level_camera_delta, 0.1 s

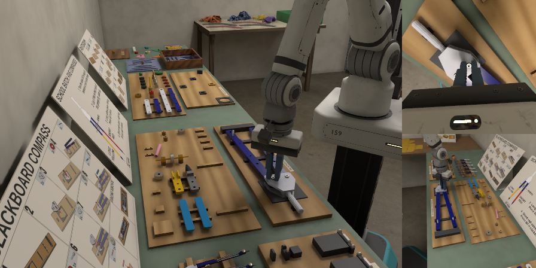R 174 467 718, 0 100 0, -90 0 43, 9. Base. Camera 511, -1 44 90, 100 1 0

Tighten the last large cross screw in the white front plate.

R500500500500500500515 B500500500
